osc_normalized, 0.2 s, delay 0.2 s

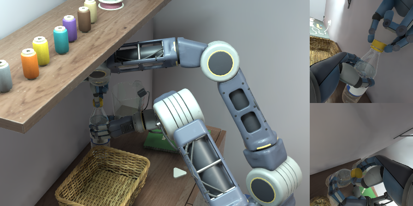R 759 -176 1016, 0 0 -100, 41 -91 0, 27, tips 13 20 105, 20 59 106, 5 59 106, -9 34 56. L 758 -177 929, 93 -22 -29, -22 -97 0, 53, tips 13 -7 105, 17 -72 105, 3 -73 105, -11 -73 102. Camera 176 841 1755, 31 -78 -54, -93 -37 2

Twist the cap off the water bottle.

[0.000, 0.000, 0.000, 0.000, 0.000, 0.000, 0.82, 0.007, 0.032, -0.029, 0.001, -0.014, -0.009, -0.002, -0.015, -0.012, 0.000, 0.000, -0.009, 0.000, 0.000, 0.000, 0.000, 0.000, 0.000, 0.06, 0.000, 0.000, 0.000, 0.000, 0.000, 0.000, 0.000, 0.000, 0.000, 0.000, 0.000, 0.000]
